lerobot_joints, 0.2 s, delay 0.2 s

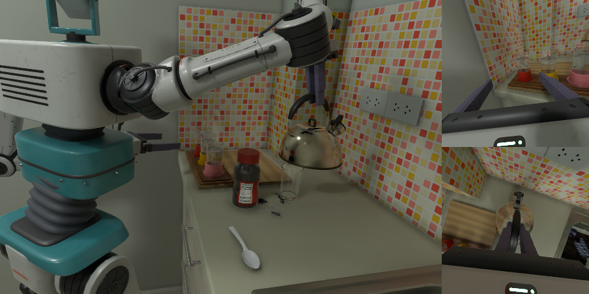R joints 144 64 -124 84 -82 99 51, 475 -494 314, 20 -15 -97, -61 -79 0, 21. L joints -6 26 -50 131 133 42 56, 436 26 98, 92 -36 -13, -37 -93 -1, 128. Torso joints 386. Base. Camera -403 -654 437, 84 45 -32, 48 -87 5
{"right_j1.pos": 144.3, "right_j2.pos": 64.4, "right_j3.pos": -124.2, "right_j4.pos": 84.0, "right_j5.pos": -81.9, "right_j6.pos": 99.3, "right_j7.pos": 51.1, "right_grip.pos": 16, "left_j1.pos": -5.7, "left_j2.pos": 26.0, "left_j3.pos": -49.6, "left_j4.pos": 130.7, "left_j5.pos": 133.4, "left_j6.pos": 42.5, "left_j7.pos": 55.7, "left_grip.pos": 100, "t1.pos": 386.1, "forward.pos": 0.0, "left.pos": 0.0, "turn_left.pos": 0.0}

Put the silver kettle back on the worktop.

{"right_j1.pos": 145.6, "right_j2.pos": 64.9, "right_j3.pos": -125.3, "right_j4.pos": 82.7, "right_j5.pos": -85.0, "right_j6.pos": 102.7, "right_j7.pos": 64.9, "right_grip.pos": 0, "left_j1.pos": -6.0, "left_j2.pos": 26.1, "left_j3.pos": -49.5, "left_j4.pos": 130.7, "left_j5.pos": 133.2, "left_j6.pos": 42.2, "left_j7.pos": 56.0, "left_grip.pos": 100, "t1.pos": 387.2, "forward.pos": -0.2, "left.pos": 0.0, "turn_left.pos": 0.0}
